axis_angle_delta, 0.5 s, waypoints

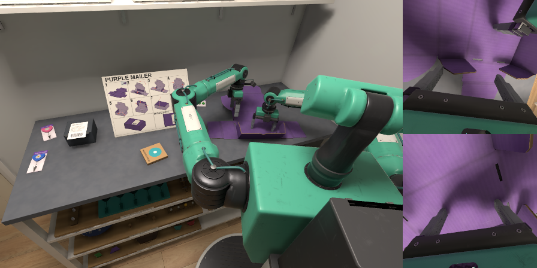R 639 -28 15, 0 0 -100, -11 -99 0, 100. L 697 135 82, -18 -2 -98, -97 -13 18, 110. Base. Camera -259 271 747, 74 3 -67, 8 -100 4

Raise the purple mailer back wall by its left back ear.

right position: 0.0 0.2 -1.9; rotation: 0.92 0.34 0.20 0.4; gripper: 10.0
left position: -5.3 -0.8 1.8; rotation: -0.05 0.98 -0.19 0.9; gripper: 10.8
base: 0.0 0.0 0.0
